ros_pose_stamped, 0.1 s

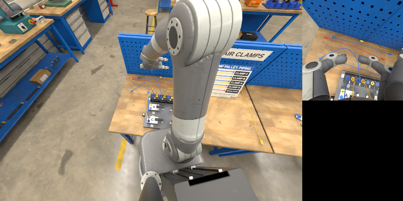R 661 12 313, 58 -15 -80, -11 -99 11, 27, tips 0 -26 158, 30 125 157, 0 24 160, -30 125 156. Base. Camera 6 142 890, 51 -10 -85, -19 -98 0
pose: {position: {x: 0.6609, y: 0.0124, z: 0.3134}, orientation: {x: 0.948, y: -0.038, z: 0.308, w: 0.069}}
gripper: {position: 0.0266}
thumb: {thumb_x: 0.0000, thumb_y: -0.0262, thumb_z: 0.1575}
index: {index_x: 0.0303, index_y: 0.1249, index_z: 0.1569}
middle: {middle_x: 0.0000, middle_y: 0.0237, middle_z: 0.1600}
ring: {ring_x: -0.0303, ring_y: 0.1248, ring_z: 0.1564}
base: {forward: 0.0000, left: 0.0000, turn_left: 0.000}

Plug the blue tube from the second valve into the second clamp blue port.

pose: {position: {x: 0.6683, y: 0.0757, z: 0.3048}, orientation: {x: 0.953, y: -0.121, z: 0.267, w: 0.073}}
thumb: {thumb_x: 0.0000, thumb_y: -0.0264, thumb_z: 0.1580}
middle: {middle_x: 0.0000, middle_y: 0.0234, middle_z: 0.1598}
